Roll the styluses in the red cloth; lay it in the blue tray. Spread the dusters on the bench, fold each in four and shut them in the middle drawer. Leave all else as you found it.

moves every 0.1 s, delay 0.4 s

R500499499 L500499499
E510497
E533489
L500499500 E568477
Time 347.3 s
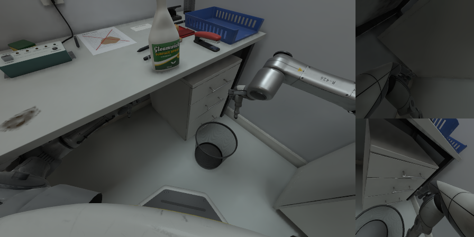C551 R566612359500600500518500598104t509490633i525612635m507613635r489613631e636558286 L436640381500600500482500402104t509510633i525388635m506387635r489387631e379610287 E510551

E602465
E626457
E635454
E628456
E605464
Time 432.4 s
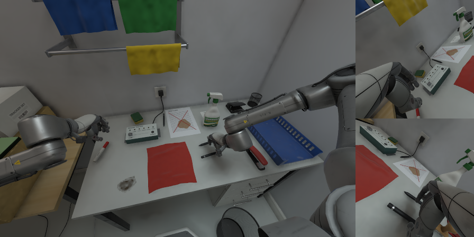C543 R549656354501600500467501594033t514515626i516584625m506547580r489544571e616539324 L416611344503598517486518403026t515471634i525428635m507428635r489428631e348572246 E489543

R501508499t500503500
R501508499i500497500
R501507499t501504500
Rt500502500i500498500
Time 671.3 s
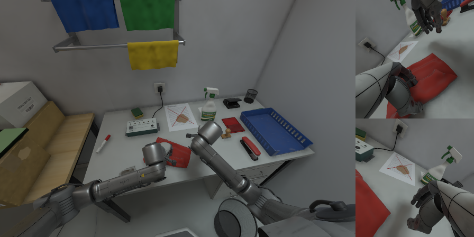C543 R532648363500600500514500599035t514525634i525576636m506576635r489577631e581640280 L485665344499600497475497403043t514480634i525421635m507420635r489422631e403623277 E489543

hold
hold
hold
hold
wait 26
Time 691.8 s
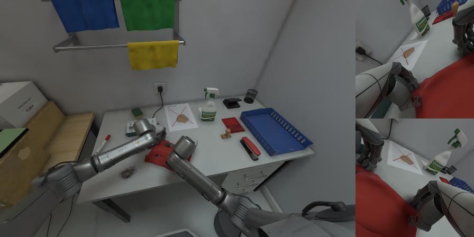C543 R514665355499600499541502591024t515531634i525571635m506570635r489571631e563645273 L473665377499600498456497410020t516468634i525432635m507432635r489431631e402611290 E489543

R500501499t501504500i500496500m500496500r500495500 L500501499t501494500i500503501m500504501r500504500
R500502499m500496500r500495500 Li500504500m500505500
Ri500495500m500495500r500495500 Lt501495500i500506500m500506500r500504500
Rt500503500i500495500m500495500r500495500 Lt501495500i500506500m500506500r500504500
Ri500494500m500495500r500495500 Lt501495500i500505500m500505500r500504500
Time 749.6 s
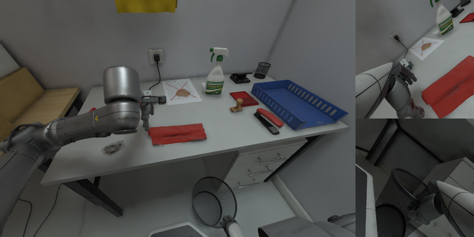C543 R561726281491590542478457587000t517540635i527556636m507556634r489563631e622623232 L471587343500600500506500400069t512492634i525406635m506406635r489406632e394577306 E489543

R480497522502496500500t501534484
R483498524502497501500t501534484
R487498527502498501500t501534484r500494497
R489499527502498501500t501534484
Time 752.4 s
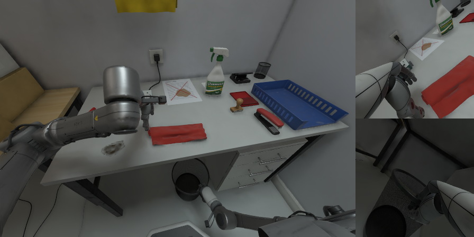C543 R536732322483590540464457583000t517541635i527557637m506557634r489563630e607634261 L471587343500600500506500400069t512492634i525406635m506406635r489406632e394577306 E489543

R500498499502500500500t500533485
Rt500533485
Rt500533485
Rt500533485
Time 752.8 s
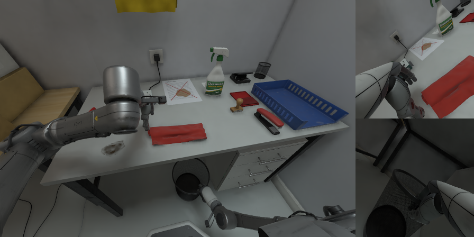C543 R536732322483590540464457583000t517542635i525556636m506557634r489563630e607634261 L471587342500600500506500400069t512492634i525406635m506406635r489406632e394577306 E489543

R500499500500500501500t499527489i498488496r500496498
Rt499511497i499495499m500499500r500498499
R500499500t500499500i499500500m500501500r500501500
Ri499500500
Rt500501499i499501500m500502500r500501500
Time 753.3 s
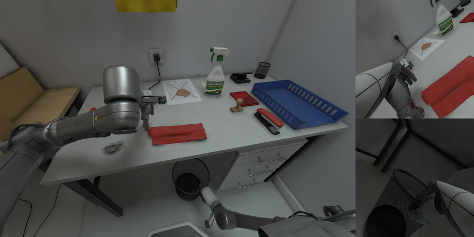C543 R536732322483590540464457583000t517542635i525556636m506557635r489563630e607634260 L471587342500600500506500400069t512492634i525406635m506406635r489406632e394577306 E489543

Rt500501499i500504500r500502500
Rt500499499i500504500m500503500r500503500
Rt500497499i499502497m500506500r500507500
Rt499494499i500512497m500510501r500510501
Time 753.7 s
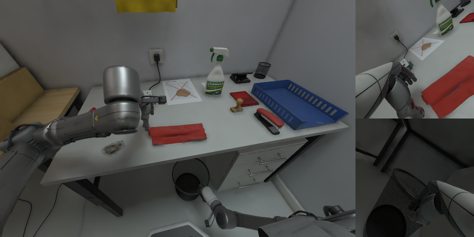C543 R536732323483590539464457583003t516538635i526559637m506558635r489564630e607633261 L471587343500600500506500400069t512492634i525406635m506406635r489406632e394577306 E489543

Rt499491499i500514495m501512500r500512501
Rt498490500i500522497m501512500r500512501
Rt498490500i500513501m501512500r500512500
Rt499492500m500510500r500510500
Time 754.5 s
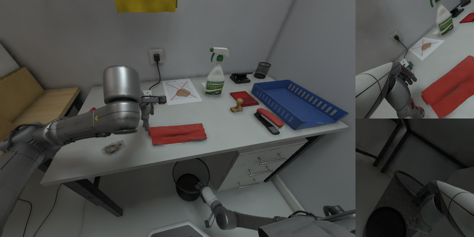C543 R536732322482590540464457583039t514524634i525582634m507578635r489585631e607634261 L471587343500600500506500400069t512492634i525406635m506406635r489406632e394577306 E489543

Rr500497500
Rr500497500
Rr500497500
Rr500497500
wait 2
Rr500499500
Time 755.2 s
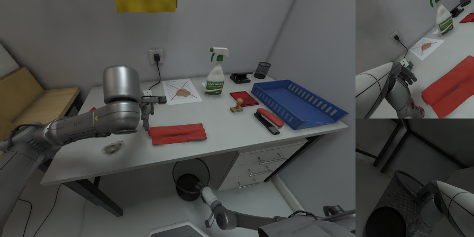C543 R536732322482590540464457583044t514521634i525581635m507581635r489584631e607634261 L471587343500600500506500400069t512492634i525406635m506406635r489406632e394577306 E489543

R500497500
R499486499
R499472498
R500463498
R501462498
R500461498
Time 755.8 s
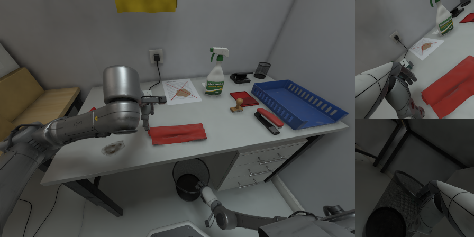C543 R536731322483590540464457583044t514520634i525581635m507581635r489581631e607633261 L471587342500600500506500400069t512492634i525406635m506406635r489406632e394577306 E489543

R501461497t500498500i500502500m500502500r500502500
R512466489500501500500t500497500i500503500r500503500
R524471482500503500500
R532475476499504500500e528473482
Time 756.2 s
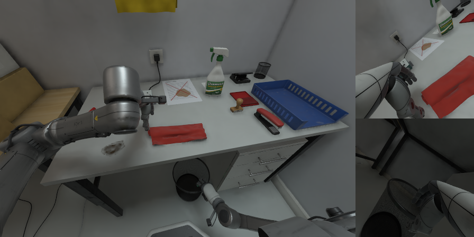C543 R536717322483590539464457583044t514520634i525581635m507581635r489581631e615629256 L471587343500600500506500400069t512492634i525406635m506406635r489406632e394577306 E489543

R533475475499504499500e528471483
R533476475499504499500e526470484
R533476475498505499500e525469483
R533476475498505500500e524466484
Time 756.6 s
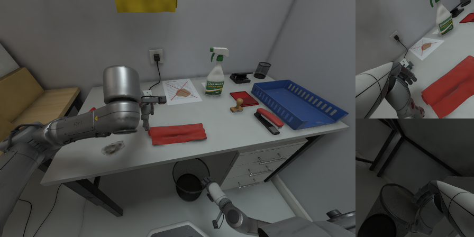C543 R542704317484591539466458584049t513518634i525583635m507583635r489584631e624622249 L471587343500600500506500400069t512492634i525406635m506406635r489406632e394577306 E489543

R533476475499504499500e523464486
R534476475499504499500
R534475475498505499500
R533475475498505499500
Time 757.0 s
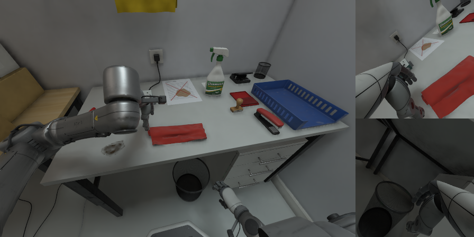C543 R556694307487592537471461587049t513518634i525584635m507583635r489584631e635609242 L471587343500600500506500400069t512492634i525406635m506406635r489406632e394577306 E489543

R533476475499504499500
R534476475499504499500
R532477476498504499500
R521484484499503500500
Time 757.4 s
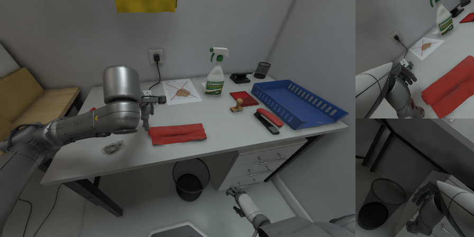C543 R569684297490593535476464590049t513518634i525584635m507583635r489584631e644594237 L471587343500600500506500400069t512492634i525406635m506406635r489406632e394577306 E489543

R509493493
hold
R500500499
hold
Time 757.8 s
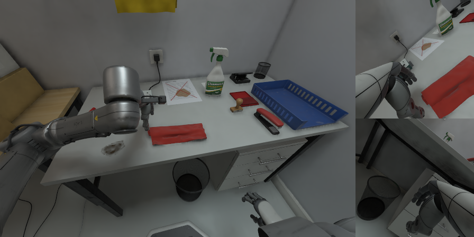C543 R582675287493594533480466592049t513518634i525584635m507583635r489584631e650576235 L471587343500600500506500400069t512492634i525406635m506406635r489406632e394577306 E489543

hold
hold
R500497499 Le499496500
R500495499 L499500499
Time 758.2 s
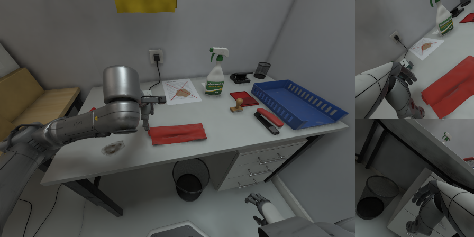C543 R583674287493594533481466592049t513518634i525584635m507583635r489584631e650573235 L471587343500600500506500400069t512492634i525406635m506406635r489406632e394577306 E489543

R500493500e500494504 Le499497498
R499492500e500493503 Le499497497
R499490500e500491501 Le499496497
R499488499e500489500 Le498496496
R500486499e500486501 Le498495496
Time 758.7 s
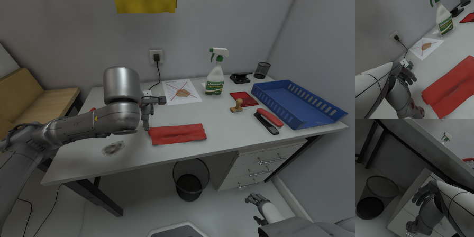C543 R583674287493594533481466592049t513518634i525584635m507583635r489584631e651573235 L471588343500600500506500400069t512492634i525406635m506406635r489406632e393577306 E489543

R500484499e500484501 Le498493495
R500483499e500484500 Le498494494
R500481499e500482500 L499500499e498493494
R499480499e500481500 Le498493493
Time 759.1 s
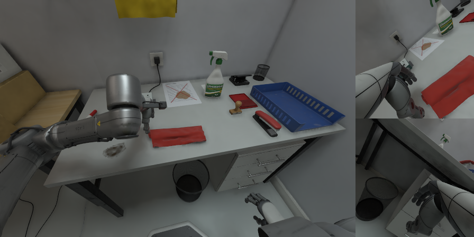C543 R583674287493594533481466592049t513518634i525584635m507583635r489584631e651574235 L471592343500600500506500400069t512492634i525406635m506406635r489406632e393580305 E489543

R499478500e500480500 Le498491493
R499477500e500479501 Le498491493
R500477499e500478501 Le498491493
R500476499e500477501 Le498491493
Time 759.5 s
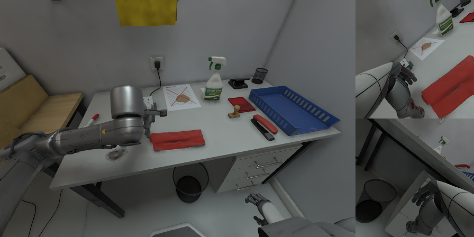C543 R584674286493594533481466592049t513518634i525584635m507583635r489584631e651574235 L471599343500600500506500400069t512492634i525406635m506406635r489406632e392584303 E489543

R500476499e500477501 Le498491493
R500478500e500479501 Le499491493
R499479500e500480500 Le499491493
R499479499e500480500 Le499490493
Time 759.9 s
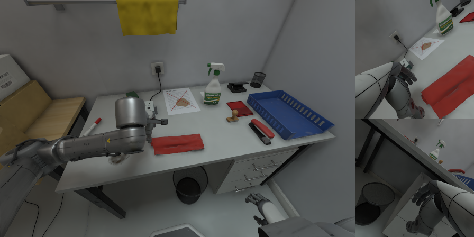C543 R583673286493594533481466592049t513518634i525584635m507583635r489584631e651574236 L471607343500600500506500400069t512492634i525406635m506406635r489406632e391589300 E489543

R499479499e500480500 Le499490493
R500480499e500481500 Le499490493
R500480499e500481500 Le499490493
R500481499e500482500 Le500490493
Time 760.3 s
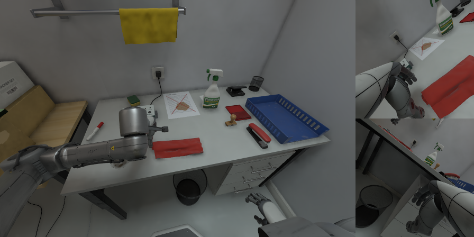C543 R583672287493594533481466592049t513518634i525584635m507583635r489584631e651573236 L471616343500600500506500400069t512492634i525406635m506406635r489406632e390593297 E489543

R499479499e500480501 Le500490493
R499480499e500481501 Le500490493
R500480500e500481500 Le500489493
R500481500e499482500 Le500489493
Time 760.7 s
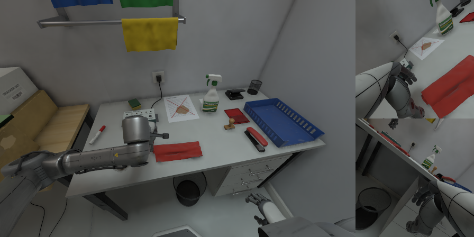C543 R583672287493594533481466592049t513518634i525584635m507583635r489584631e651573236 L471624343500600500506500400069t512492634i525406635m506406635r489406632e389597294 E489543

R499481499e499482500 L500499499e500488493
R499482499e499483499 Le500488493
R500484499e499484499 Le500488493
R500486499e499487500 Le500491494
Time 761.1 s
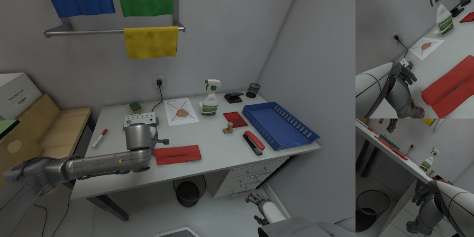C543 R584673287493594533481466592049t513518634i525584635m507583635r489584631e651573236 L471632343500600500506500400069t512492634i525406635m506406635r489406632e389601291 E489543

R499488499e500489501 Le500493496
R499490499e500491501 L499498499e500495497
R499491499e500492500 Le500495498
R500493499
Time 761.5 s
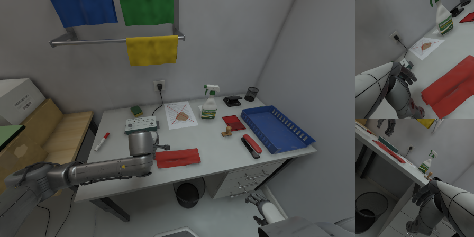C543 R584674287493594533481466592049t513518634i525584635m507583635r489584631e651574235 L471640343500600500506500400069t512492634i525406635m506406635r489406632e389605288 E489543

hold
hold
hold
Re500499504
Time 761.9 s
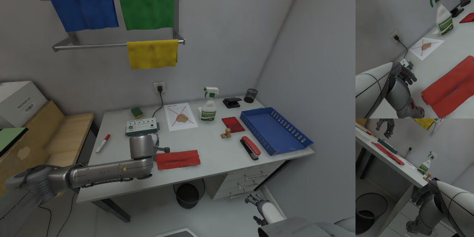C543 R583674287493594533481466592049t513518634i525584635m507583635r489584631e651574235 L471643343500600500506500400069t512492634i525406635m506406635r489406632e389606287 E489543

R499498499e500499517
Re501498528
R499499500e500500533
Re499500533
Re498500532
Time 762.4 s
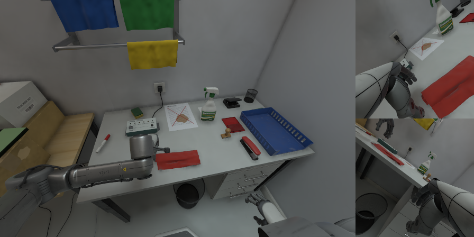C543 R583674286493594533481466592049t513518634i525584635m507583635r489584631e651573236 L471643343500600500506500400069t512492634i525406635m506406635r489406632e389605287 E489543

Re498499530
Re497500530
Re496501529
Re495502529
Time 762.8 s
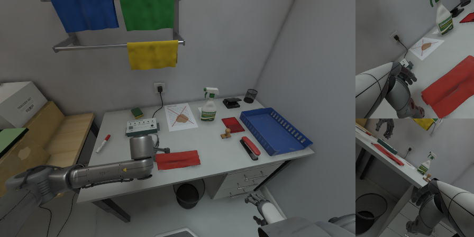C543 R583674286493594534481466592049t513518634i525584635m507583635r489584631e651573248 L471644343500600500506500400069t512492634i525406635m506406635r489406632e389606287 E489543

Re494502529
Re492504528
R500498500t500499500i500501500m500502500r500502500e492502528
R499486506497500499500t499495500i500505500m500505500r500505500e498485518
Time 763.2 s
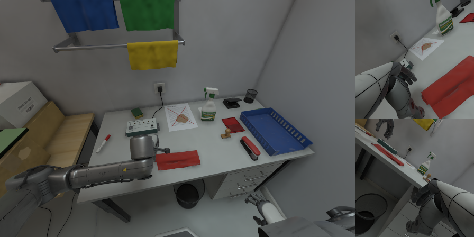C543 R583674286492594534481466592049t513518634i525584635m507583635r489584631e649574260 L471644343500600500506500400069t512492634i525406635m506406635r489406632e389606287 E489543

R498471514494500498500m500505500
R498462518493500498500
R498461519493500498500
R498461519493500499500
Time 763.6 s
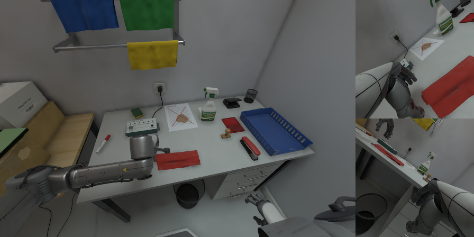C543 R584674286492594534481466592050t513518634i525584635m507583635r489584631e647575271 L471644343500600500506500400069t512492634i525406635m506406635r489406632e389606286 E489543

R498461519493500499500
R499461519494500499500
R498462518494500498500
R494474516496500499500
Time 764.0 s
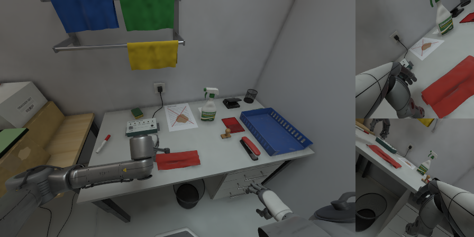C543 R583662293495597525480475595059t512513634i525588635m507588635r489589631e649558273 L471644343500600500506500400069t512492634i525406635m506406635r489406632e389606286 E489543

R490488513498500500500
R489497513499500500500
R489499513e498508513
R488499512499500500500e496505519
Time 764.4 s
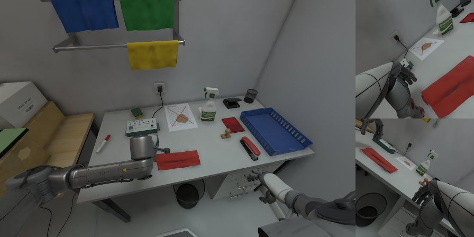C543 R583646301498599515480485597059t512513634i525588635m507588635r489589631e649537269 L471644342500600500506500400069t512492634i525406635m506406635r489406632e389606286 E489543

R486498513e492503528
R484498515499500500500e488501536
R484498518499500499500e485499541
R484498519498500499500e484498538
